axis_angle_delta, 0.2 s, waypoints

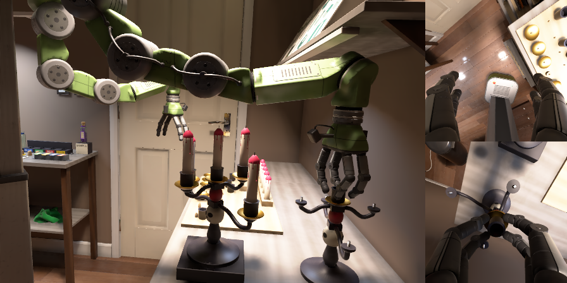R 456 -639 1012, 0 0 -100, 40 92 0, 22, tips 19 -19 147, 18 20 146, -18 19 146, -18 -20 147. L 546 180 1011, 0 0 -100, 17 -99 0, 126, tips 18 74 147, 18 -74 147, -18 -74 147, -18 74 147. Base. Camera -173 -928 1217, 65 74 -17, 76 -65 4

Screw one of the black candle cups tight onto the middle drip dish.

right position: 0.1 0.0 0.1; rotation: -0.01 0.00 1.00 57.7; gripper: 2.3; thumb: 0.0 -0.1 0.0; index: 0.0 0.0 0.0; middle: 0.0 0.0 0.0; ring: 0.0 0.0 0.0
left position: 0.0 0.0 0.0; rotation: -0.88 0.47 -0.03 0.4
base: 0.0 0.0 0.0
